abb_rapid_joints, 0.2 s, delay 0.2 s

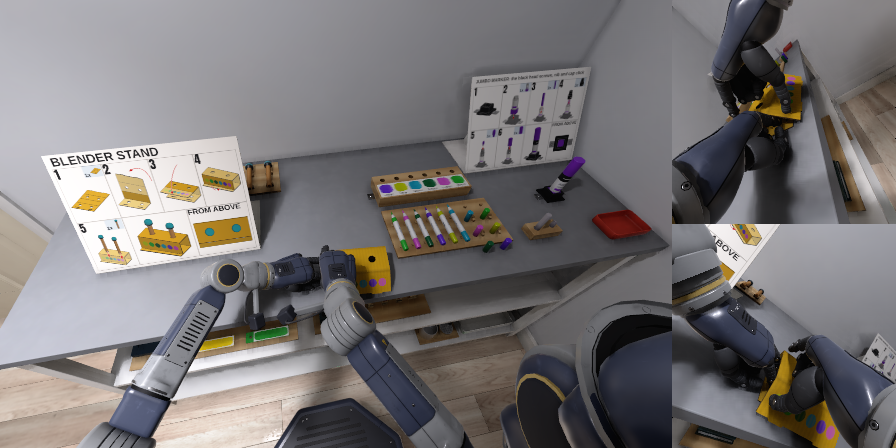R joints 11 -12 -45 110 -45 -55 44, 433 -58 50, 36 -2 -93, 93 -6 36, 48, tips 13 14 126, 14 111 121, 6 44 74, -10 40 66, -21 39 60. L joints 46 23 -75 84 67 -57 -65, 437 -9 -10, 11 -28 -95, -21 93 -30, 0, tips 27 -76 98, 21 -112 122, 5 -40 64, -13 -113 120, -21 -38 54. Torso joints 631. Base. Head -11 51. Camera 105 -13 647, 62 -12 -78, -18 -98 0
T_ROB_R: MoveAbsJ [11.0,-12.1,-44.5,110.4,-45.3,-54.6,43.7], vmax, fine, tool0;
T_ROB_R: g_MoveTo 48.0;
T_ROB_R: Set_thumb [12.8,14.4,125.5];
T_ROB_R: Set_index [14.2,110.9,121.4];
T_ROB_R: Set_middle [6.3,43.8,74.3];
T_ROB_R: Set_ring [-10.0,40.3,65.8];
T_ROB_R: Set_little [-21.5,39.1,59.6];
T_ROB_L: MoveAbsJ [46.1,22.7,-74.5,84.2,67.5,-56.9,-64.6], vmax, fine, tool0;
T_ROB_L: g_MoveTo 0.0;
T_ROB_L: Set_thumb [27.3,-76.4,98.1];
T_ROB_L: Set_index [20.9,-112.0,121.6];
T_ROB_L: Set_middle [5.3,-40.0,63.6];
T_ROB_L: Set_ring [-13.5,-112.9,119.8];
T_ROB_L: Set_little [-21.0,-38.2,54.5];
Set_torso [631.5];
Set_base [0.0,0.0,0.0];
Set_head [-10.7,50.9];

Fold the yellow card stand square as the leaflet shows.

T_ROB_R: MoveAbsJ [11.4,-9.8,-45.2,110.4,-42.3,-57.8,42.5], vmax, fine, tool0;
T_ROB_R: g_MoveTo 44.2;
T_ROB_R: Set_thumb [15.4,16.2,125.5];
T_ROB_R: Set_index [14.3,106.9,123.4];
T_ROB_R: Set_middle [6.3,43.1,73.7];
T_ROB_R: Set_ring [-10.0,40.5,65.8];
T_ROB_R: Set_little [-21.3,39.1,59.6];
T_ROB_L: MoveAbsJ [42.7,25.3,-74.7,84.0,63.2,-57.8,-57.9], vmax, fine, tool0;
T_ROB_L: Set_thumb [27.4,-76.4,98.0];
T_ROB_L: Set_index [21.3,-94.6,127.5];
T_ROB_L: Set_middle [5.4,-40.0,63.5];
T_ROB_L: Set_ring [-13.4,-113.2,119.2];
T_ROB_L: Set_little [-21.0,-38.2,54.4];
Set_base [0.1,-0.1,0.0];
Set_head [-10.8,50.9];
